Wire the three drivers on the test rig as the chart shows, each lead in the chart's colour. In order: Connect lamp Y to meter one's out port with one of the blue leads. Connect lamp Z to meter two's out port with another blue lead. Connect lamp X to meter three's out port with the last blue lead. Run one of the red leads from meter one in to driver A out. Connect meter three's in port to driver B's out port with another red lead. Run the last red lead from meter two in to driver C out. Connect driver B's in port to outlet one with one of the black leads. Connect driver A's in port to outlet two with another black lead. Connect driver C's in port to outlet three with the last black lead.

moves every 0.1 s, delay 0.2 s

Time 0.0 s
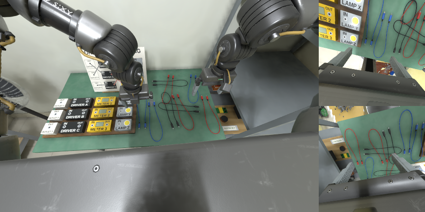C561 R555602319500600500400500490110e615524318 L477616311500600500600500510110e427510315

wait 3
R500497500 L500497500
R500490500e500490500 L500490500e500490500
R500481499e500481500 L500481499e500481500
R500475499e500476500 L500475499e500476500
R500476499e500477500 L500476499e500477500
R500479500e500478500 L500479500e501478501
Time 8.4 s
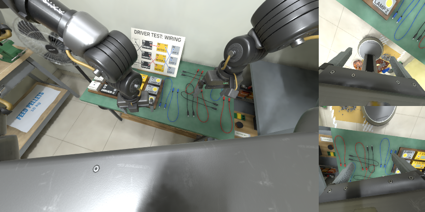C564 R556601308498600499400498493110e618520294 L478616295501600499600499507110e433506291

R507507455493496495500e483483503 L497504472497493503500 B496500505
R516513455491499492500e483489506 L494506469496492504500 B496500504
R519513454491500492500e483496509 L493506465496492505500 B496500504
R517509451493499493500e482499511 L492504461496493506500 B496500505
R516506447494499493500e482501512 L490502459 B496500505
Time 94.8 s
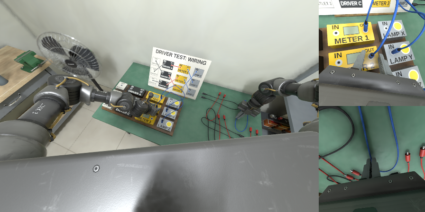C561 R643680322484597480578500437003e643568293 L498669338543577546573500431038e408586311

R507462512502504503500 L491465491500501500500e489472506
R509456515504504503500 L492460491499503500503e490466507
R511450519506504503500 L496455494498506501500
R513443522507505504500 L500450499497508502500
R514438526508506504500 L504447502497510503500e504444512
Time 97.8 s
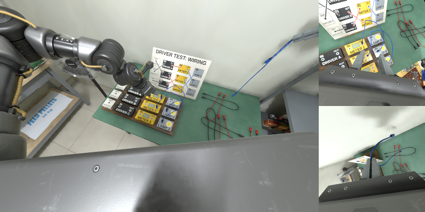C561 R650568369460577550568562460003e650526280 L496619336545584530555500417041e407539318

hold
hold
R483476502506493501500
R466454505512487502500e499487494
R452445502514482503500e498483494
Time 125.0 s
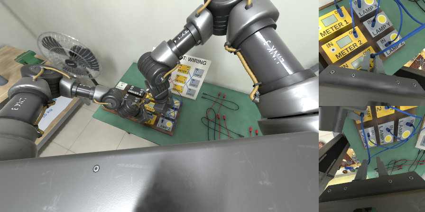C561 R513632308524597491537500593026e542526330 L490662317550584520538499408012e398575312

R505487497500501500500 L500508500
R502475497498503500500 L500507500
R499473496494508500500 L501506499
R497482492487515501500 L501506499
R496494489481522502500 L501507500
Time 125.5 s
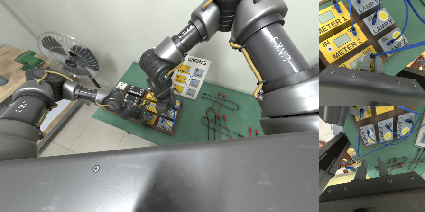C561 R515627306524597489538501592029e545523329 L490667317550584520538499408012e398578310

R496502487477527502500 L501508501
R496506487476529502500 L500511499e502505499
R495506486475530503500 L500512498e504505500
R494505487475530503500 L500513498500500501500e504507499
R494504489474529502500 L500513499
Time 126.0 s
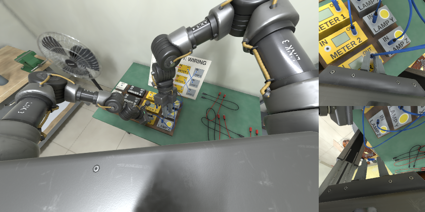C561 R512623301511588453569527567029e561531334 L490669317550584520538500408012e399581310

R497501491473528501500 L500513499
R502499493471525500500
R507495496469523500500
R509493498468522499500
R510491500468521499500
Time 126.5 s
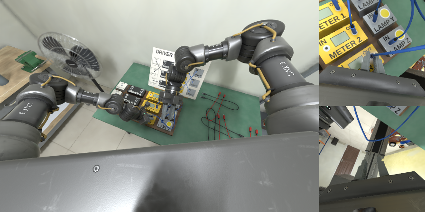C561 R510624296477558422588547509029e584555335 L490671318551583522538501408012e398582310

R511491500466520499500
R514488502466518500500
R519485505465515501500
R524480508463512503500
R528477510462509505500
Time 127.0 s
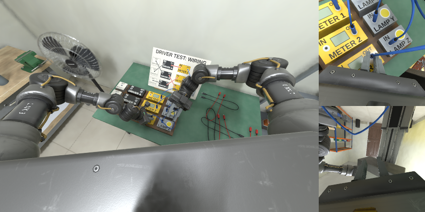C561 R515620295447510416582533453029e605578323 L490671318551583522538500408012e398582310

R531478510463508507496
R532481510466507507500
R531488507470507508495
R529494505475507508500
R522499502482506506500
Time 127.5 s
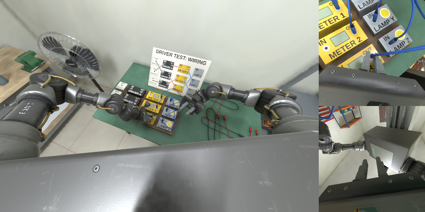C561 R529610299435458436570500429025e622598301 L490671318551583522538500408012e398582310

R512500502
hold
hold
hold
R500500501500500501500
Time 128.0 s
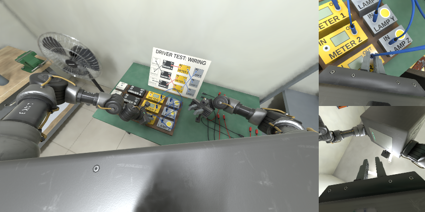C561 R538608300435440454565487425021e626609284 L489671318551583522538501408012e398582310

hold
hold
R510502501493504503500
R520504501487508506500
R524508498486512508500
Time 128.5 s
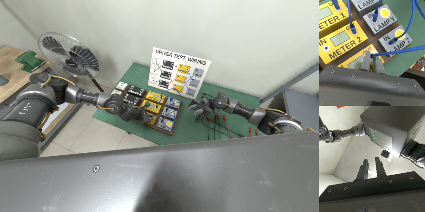C561 R538608300436439454565487425021e626610284 L490671318551583522538501408012e398582310

R523510496489515509500
R520512496491518509500
R518513497492521508500
R516514498493524505500
R516515498494527502500
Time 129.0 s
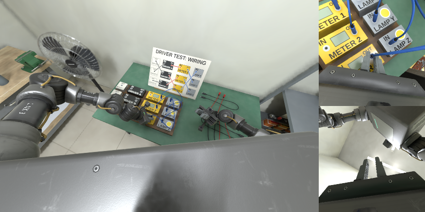C561 R548612299437424481550480416021e626621258 L489671318551583522538501408012e398582310

R517516498494529499500
R519518499493530496500
R523520500491529490500e488494435
R530523500489529484500
R536524500486527480500
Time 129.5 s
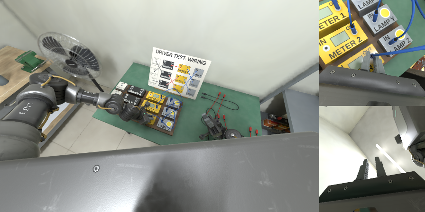C561 R557619297438423518508471405021e618628226 L490671318551583522538500408012e398582310

R541525500484526478500
R546524500482526478500
R551522499481527480500
R556520497480528482500
R561518494479529484500
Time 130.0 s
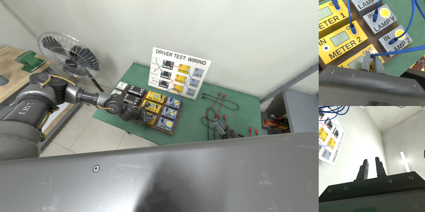C561 R573630296435452559458459419021e617616196 L490670318551583522538501408012e398582310

R562517492478530487500
R562517490478530489500
R561518487477530490500
R559518484477530491500e471489477
R555519481476528492500e463500483
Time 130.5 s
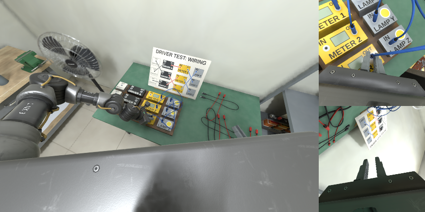C561 R603639293466496594416456468021e607602174 L490671318551583522538501408012e398582310

R549521478474526493500e461510491
R542526474471521493500e469513497
R534532469469516494500e481514503
R526537466466510495500e493513507
R518539465466506496500e501514511
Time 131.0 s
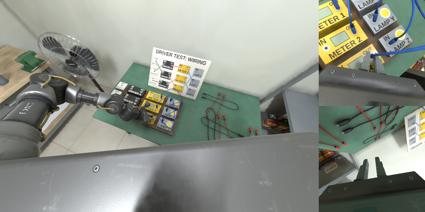C561 R633650280518543589409473532021e592601166 L490671318551583522538500408012e398582310

R512531473473503498500e505513511
R507522483482501499500e509507508
R503511493491500500500e508502504
R500505499496500500500
hold
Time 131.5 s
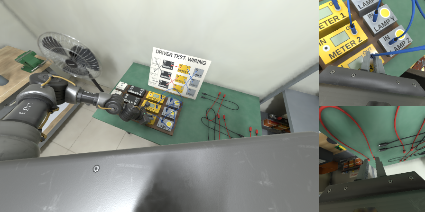C561 R642665265530577557413499549021e591607170 L490671318551583522538500408012e398582310

hold
hold
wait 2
R500501503
R500501504
hold
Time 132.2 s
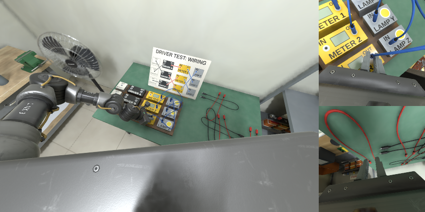C561 R642666264530579554413500549021e592607170 L490671318551583522538500408012e398582310

hold
hold
hold
R502511502 L500506499
R503521503 L500502499
R503530503500499501500 L500500499
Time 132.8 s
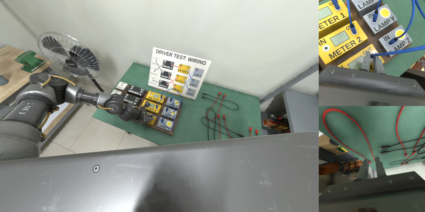C561 R642666265530579554413500549021e592607171 L490671318551583522538500408012e398582310

R503533501 L500499499
R502529499
R500521499
R500512499
R500507500
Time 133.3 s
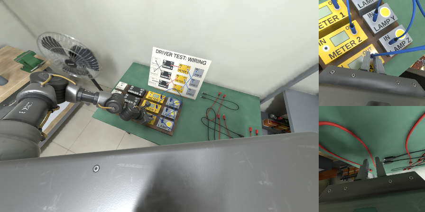C561 R643680265529579554412500548021e588614175 L490670317550584521538500408012e399581310

R500504499
hold
hold
R500501499500500500479
hold
hold
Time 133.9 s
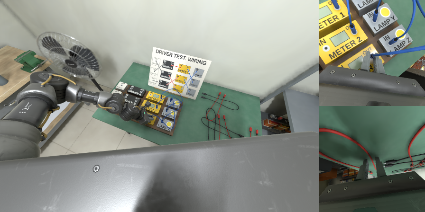C561 R643683265529579554412500548021e587616176 L490670317550584521538500408012e399581310

hold
hold
hold
hold
hold
L500499499500500500510
L500499499500500500509
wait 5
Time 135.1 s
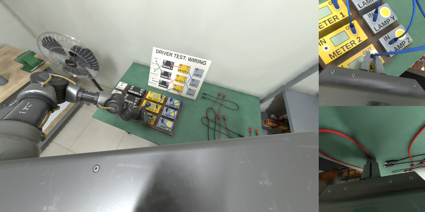C561 R643683265530579554412500548003e587616176 L490670317549584521538500408012e399581310

hold
R499500501 L500501500500500500510
R499497501
R500492501 L499498500500500500518
R502485502502501500500 L498493499
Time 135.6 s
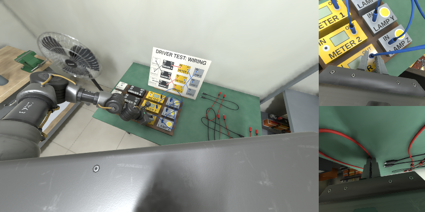C561 R643683265530579554412500548003e587616176 L490670317550584521538500408021e399581310

R504478505505502499500 L495485498500500500504
R506471509509504498500 L492475496
R507464513512505497500 L488465496e487470503
R509457516515505497500 L486457495499500499500e483462502
R512449518518505496500 L485452499498500498500e481458499
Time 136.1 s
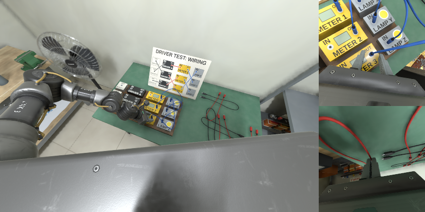C561 R644674267532575558414498550003e587614174 L488665316550584521538500408040e396577310

R513443520521505495500 L487449505497499497500e479456497
R514435522524506494500 L485452517497497497500e480457494
R515430524527506493500 L480462530497492498500e482461492
R516428524529505493500 L476473544498488500500e486469493
R516430524530505492500 L473484552500484502500
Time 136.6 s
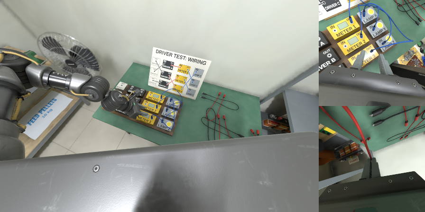C561 R650648277543550575418486556003e582615174 L480641318552583519540496408040e387557309

R515431522530504491500 L473491558501482503500
R513433519529503491500 L473496559501481503500
R510435516528501491500 L474497558501481502500e505492503
R507435515528500491500 L475497556502481502500
R502435514529498491500 L479497548502484501500
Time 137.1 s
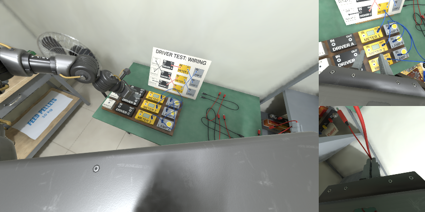C561 R656616287552508585419471552003e579624184 L469633341545584530561496421040e383547307

R497435513528497490500e505520541 L485498533502488501500
R490437513528495490500e505518543 L491500519501493501500
R483439514527492490500e508517545
R476442516527489491500e511516546 L499500501
R469444517526486491500e512514548 L500500499501500500500
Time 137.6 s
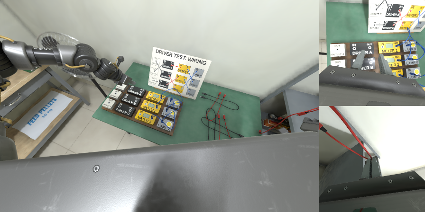C561 R657583294547459578413464533003e582634201 L458632364533584543580499440040e385545308

R462447520525484490500 L500499500
R455450522523482490500
R448455526521479491500
R442462527518477492500
R451473522512481493500
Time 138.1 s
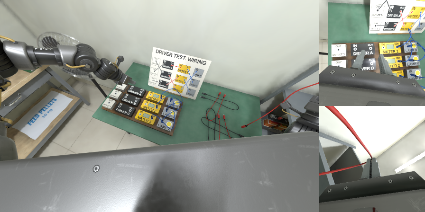C561 R640552304519419556404473493003e587641226 L457632365532584544580500440040e385545309

R474487511506490496500
R493497502
hold
hold
R501500500
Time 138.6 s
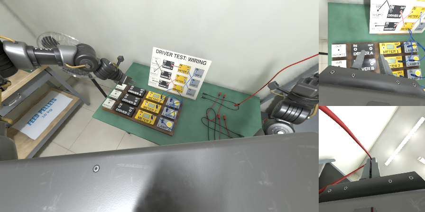C561 R622540313499409542408485465003e590642242 L457632365532584544580500440040e386545308

hold
R500499500
L499501500
hold
L500500500
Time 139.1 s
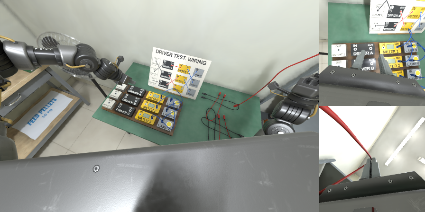C561 R622540313499409542408485465003e590641241 L457632365532584544580500440040e385545308

hold
hold
hold
R473492512502490497500
R446484525505479494500
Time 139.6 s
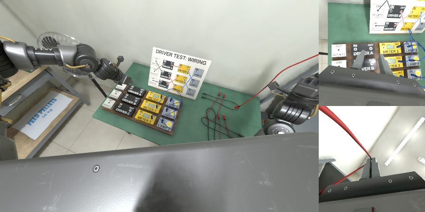C561 R622540313499409542408485465003e590641242 L457632365532584544580500440040e385546308

R430483532504474493500
R427488534501474492500
R425491534498474491500
R426493532496475490500
R426495532493477488500e505489538
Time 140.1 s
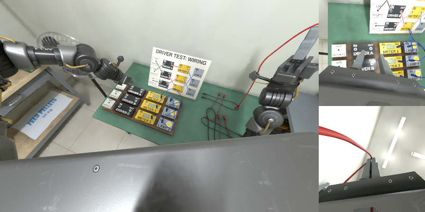C561 R597535324479408534422494437002e590640254 L457632365532584544580500440040e385545308

R426497532491478487500
R425499533489480486500
R424501533488482485500
R424502533488484483500
R425504533487486481500
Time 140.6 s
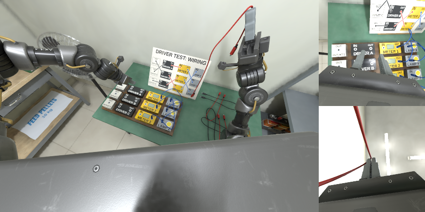C561 R560532341450419530452497412002e592635275 L457632365532584544580500440040e385546308

R426505533487489479500
R427506532486492478500
R428507532486495476500e490457553
R430508532487497475500
R432508530489500474500
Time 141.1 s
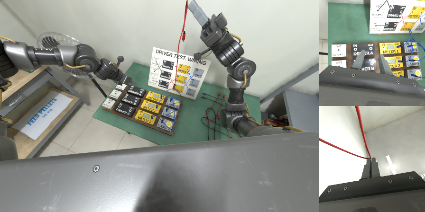C561 R525534356424443529471491405002e591620299 L457632365532584544580500440040e385546308

R435509529490502472500
R442508526491505472500
R448507524493506473500
R455507520494507476500
R460506518495507478500
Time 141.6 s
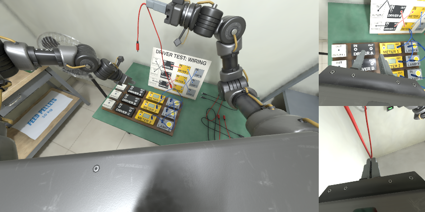C561 R488539372407492536466485407002e582593323 L457633365532584544580500440040e385546308

R468505514497507481500
R474503511498506483500
R481503509499505486500
R486502506500504489500
R492501504500503493500
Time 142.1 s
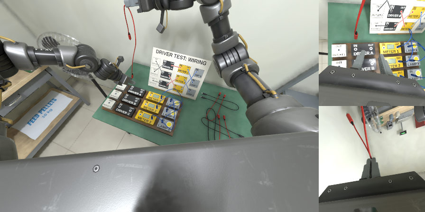C561 R469542381415527544453494412002e568567334 L457632365532584544580500440040e386546308

R495500502500503496500
hold
hold
hold
hold
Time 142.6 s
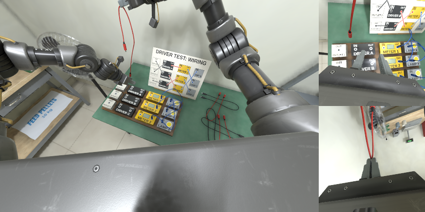C561 R464543384421537548448499415002e561559335 L457632365532584544580500440040e385546308

R501499498
R501499497 L501499498
R501499496
L501499498
R501499498
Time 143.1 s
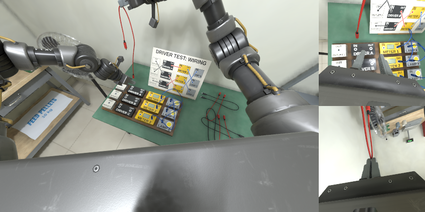C561 R464543384421537548448499415002e561559335 L457632365532584544580500440040e385546308

R501499499
hold
hold
hold
hold
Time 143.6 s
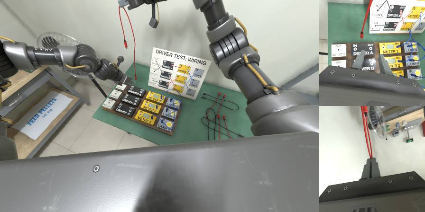C561 R464543383421537548448499415002e562559335 L457632364532584544580500440040e385546308

hold
hold
hold
hold
hold
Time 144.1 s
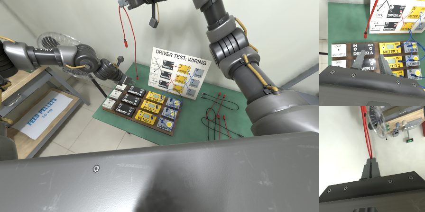C561 R464543383421537548448499415002e562559335 L457632364532584544580500440040e385546308

hold
hold
hold
hold
hold
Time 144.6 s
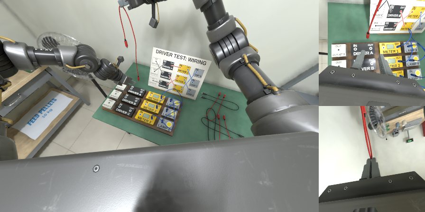C561 R464543383421537548448499415002e562559335 L457632364532584544580500440040e385546308

hold
hold
hold
hold
hold
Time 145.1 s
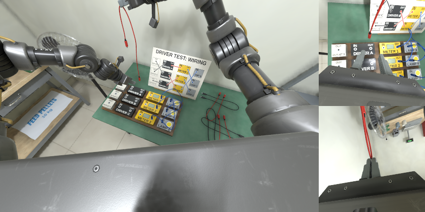C561 R464543383421537548448499415002e562559335 L457632364532584544580500440040e385546308

hold
hold
hold
hold
hold
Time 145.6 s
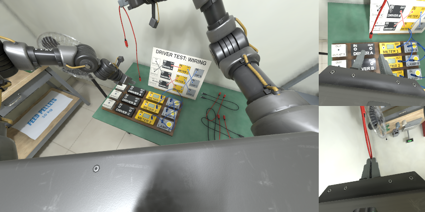C561 R464543383421537548448499415002e562559335 L457632364532584544580500440040e385546308

hold
hold
hold
hold
hold
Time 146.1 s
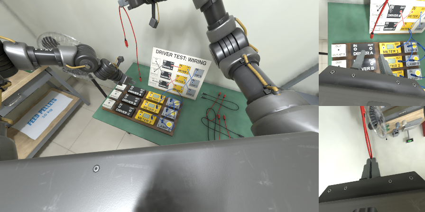C561 R464543383421537548448499415002e562559335 L457632364532584544580500440040e385546308

hold
hold
hold
hold
hold
